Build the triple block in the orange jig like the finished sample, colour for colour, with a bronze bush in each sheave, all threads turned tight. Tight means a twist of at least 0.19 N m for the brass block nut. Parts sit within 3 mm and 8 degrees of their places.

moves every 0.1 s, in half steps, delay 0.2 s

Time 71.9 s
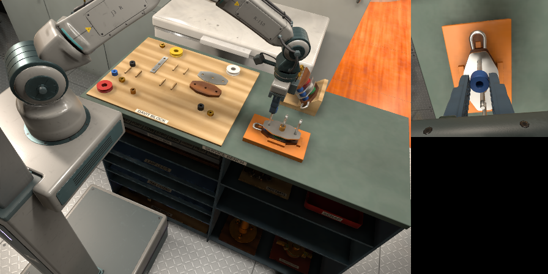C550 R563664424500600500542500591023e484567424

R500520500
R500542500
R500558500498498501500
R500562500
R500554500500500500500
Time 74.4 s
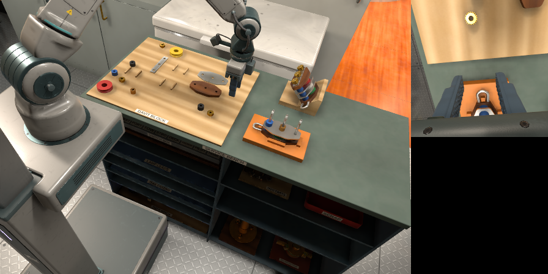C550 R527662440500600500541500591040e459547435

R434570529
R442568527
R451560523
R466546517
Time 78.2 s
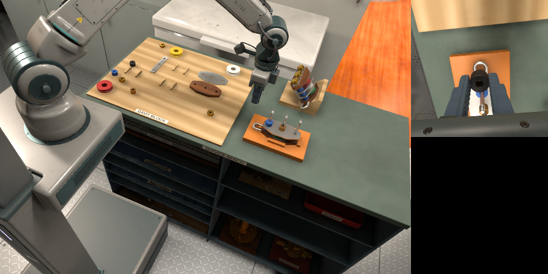C550 R554659428499600500541501591022e478560427

R589490459
R588500460
R574510465
R558514473
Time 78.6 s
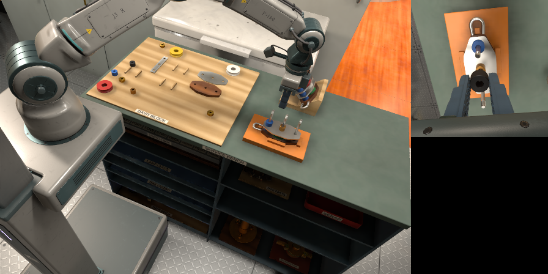C550 R571656421499600500541501591022e488570420

R537518486
R519522493
hold
R500504500
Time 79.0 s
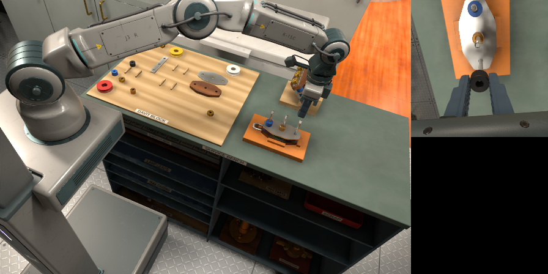C550 R584659415500600500541500591022e498587411

hold
hold
R500504500
R502508499
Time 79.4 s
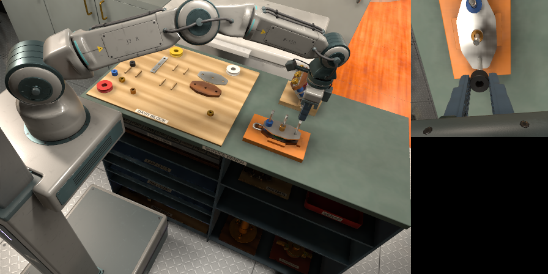C550 R584661414500600500541500591022e498587411

R502514499
R500516500
R498512501
hold
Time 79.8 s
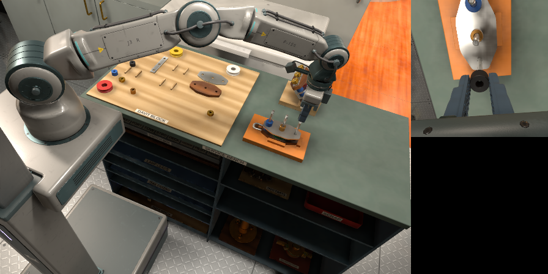C550 R585663414500600500541500591022e498589411

hold
hold
R500520500
R500542500
R500558500
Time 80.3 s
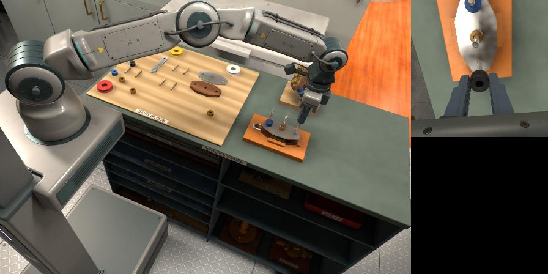C550 R584664415500600500541500591022e498590411

R502560499
R499554498
R500540500500500500510
R500522500
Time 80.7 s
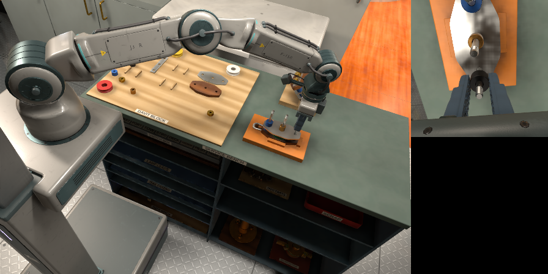C550 R584676414500600500541500591022e500596411

hold
hold
R499496503
R499478503
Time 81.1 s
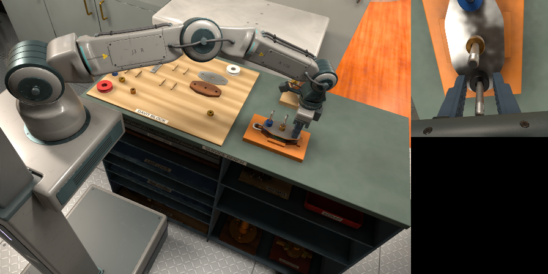C550 R585680414500600500541500591032e500598410

R500456500
R499428498
R497410503
R487414528
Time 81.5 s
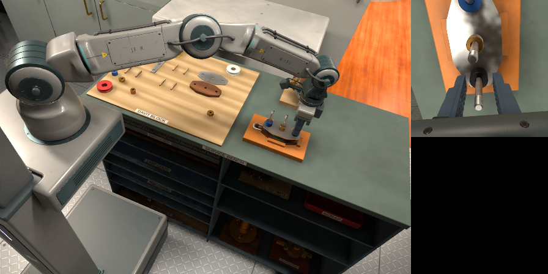C550 R584674414500600500541500591032e499593411

R476434554500500500540
R463462578500500500540e466454558
R457484589500500500534
R453498595
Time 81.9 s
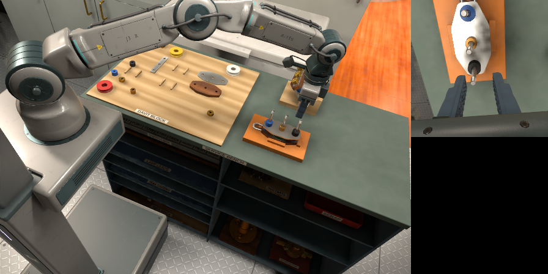C550 R581658422500600500541500591056e494582418

R455506596
R455512596
R455518596
R455522594
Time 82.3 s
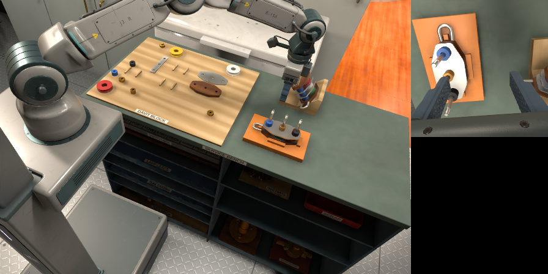C550 R571658442500600500541500591074e486577430

R457524594
R456528592
R457530594
R457530594
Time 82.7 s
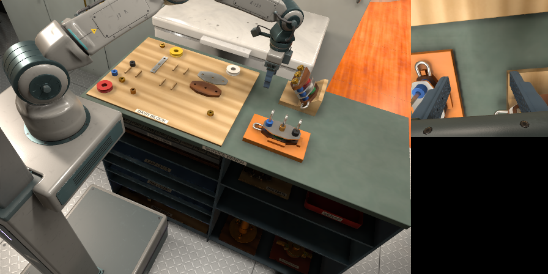C550 R563662460500600500541500591074e482578438

R458532593
R458534591
R458536591
R457538589
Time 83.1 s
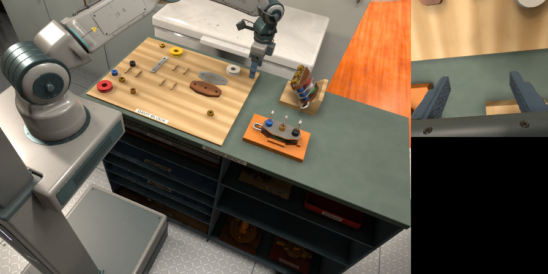C550 R552670482500600500541500591074e475584449

R458542587
R463544578
R469544565
R478538545
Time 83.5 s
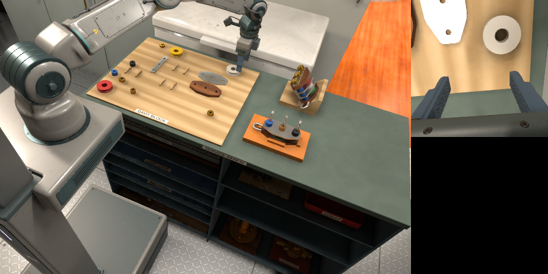C550 R543678501500600500541501591074e472595456

R487528528
R495514515
hold
hold
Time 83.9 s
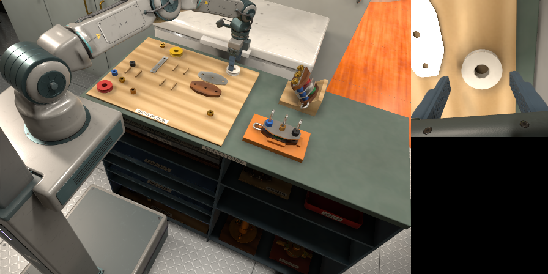C550 R539685509500600500541501591074e472603458

hold
R501518497
R501536497
R500542500
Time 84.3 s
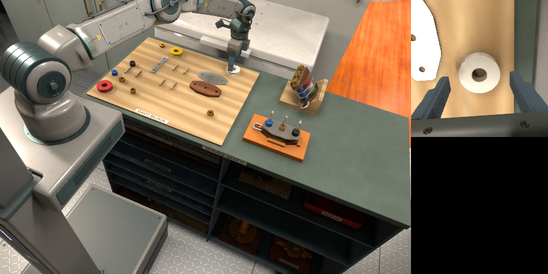C550 R539686509500600500541500591074e472604458

R500530500
R499516498
hold
hold
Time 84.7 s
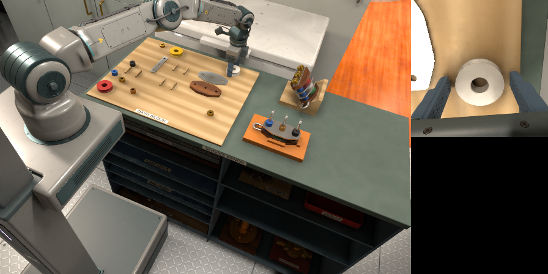C550 R539693509500600500541500591074e473608458

R500500500500500500460
R500500500500500500460
R500500500500500500460
R500500500500500500490
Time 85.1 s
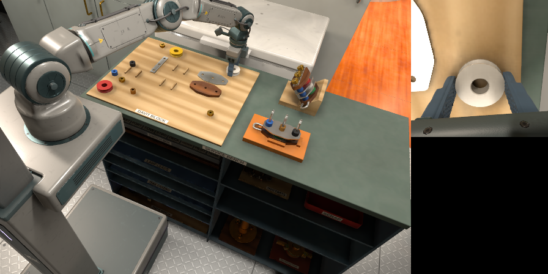C550 R539693509500600500541500591055e473609458

R500496500500500500490
R502480499500500500490
R504458494
R511440468
R520434441
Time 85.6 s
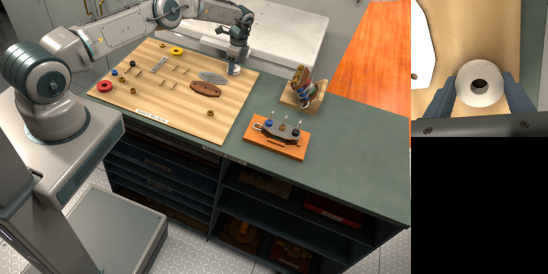C550 R539689509500600500541500591055e472605458

R529438418e496420484
R533450408e502434478
R536460403e509440469
R537464400
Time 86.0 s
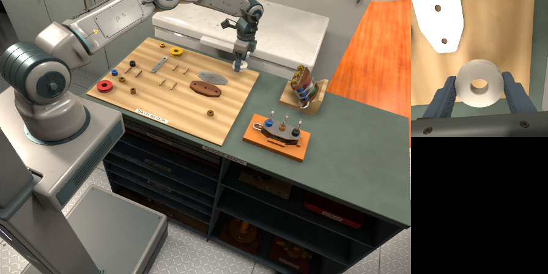C550 R545677493500600500541500591055e472589454

R534466399
R535468401
R537466400
R537466400
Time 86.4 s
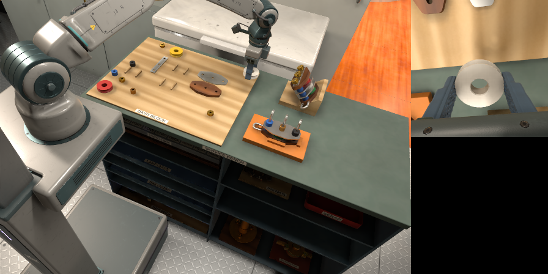C550 R553670472500600500541500591055e476578446

R534468399
R534470399
R537470400
R537472400
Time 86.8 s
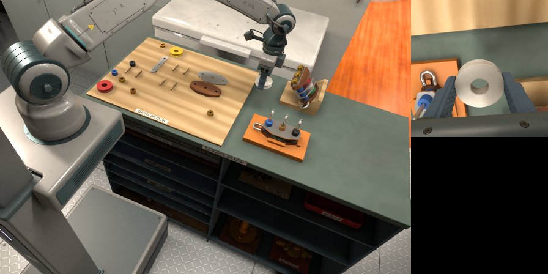C550 R560663451500600500541500591055e480572436

R535478401
R534484404
R531496418
R524510435
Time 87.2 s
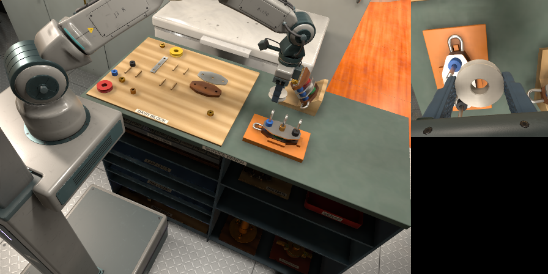C550 R568658430500600500541500591055e486571425

R515520460
R507524480
R502516495
hold
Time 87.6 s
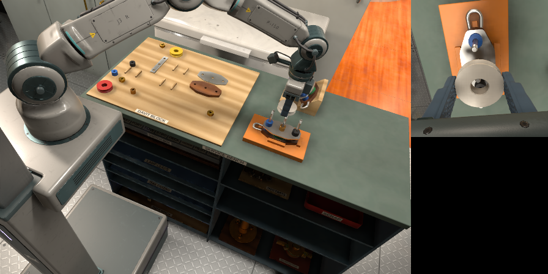C550 R572661420500600500541500591055e490574420

hold
R503512497499500498500
R509526495499500496500
R507546495494500490500
R501558497491500482500
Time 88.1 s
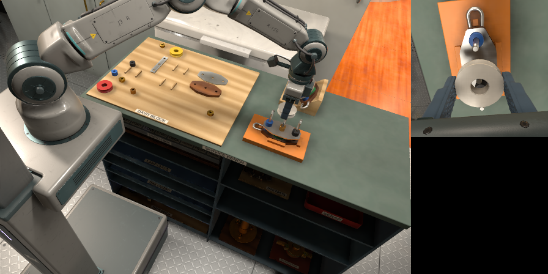C550 R573663420500600500541500591055e490574420

R498554501490500480500
R498540501494500483500
R500526500
R501514497
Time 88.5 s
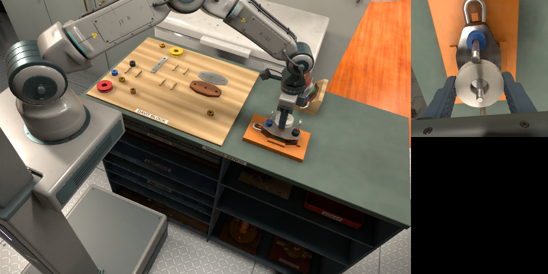C550 R573675420512599494541500591055e488576425

R503506497
R504502494
R506500498
R506500504
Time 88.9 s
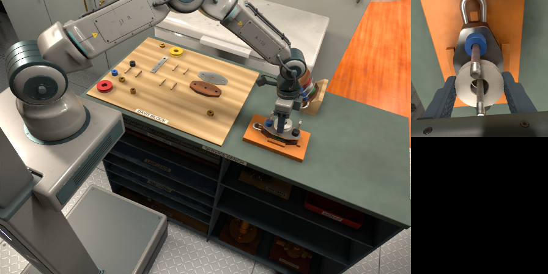C550 R574678419514599494541500591055e489577425

R504502500503500507500
R502504499506500517500
R499506498509500518500
R498506501508500516500
